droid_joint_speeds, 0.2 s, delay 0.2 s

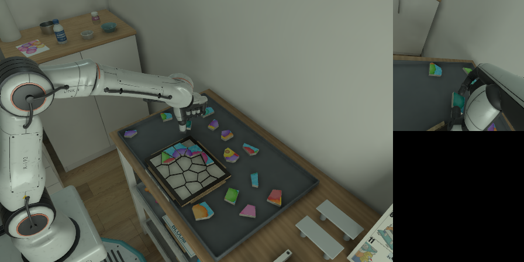R joints -2 14 106 30 43 -81, 644 119 44, 1 -1 -100, 73 68 0, 19, tips 24 38 155, 24 93 157, 9 64 89, -14 61 79, -31 59 73. Torso joints 357. Base. Camera 194 -623 807, 41 61 -68, 82 -58 -3

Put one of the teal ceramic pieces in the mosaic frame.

[0.29, 0.30, -0.42, -0.58, 1.27, -1.50, 0.97, 0.000, 0.000, 0.000, 0.000, 0.000, 0.000, 0.000, 0.000, 0.000, 0.000, 0.000, 0.000, 0.000, 0.000, 0.000, 0.000, 0.000, 0.000, 0.00]
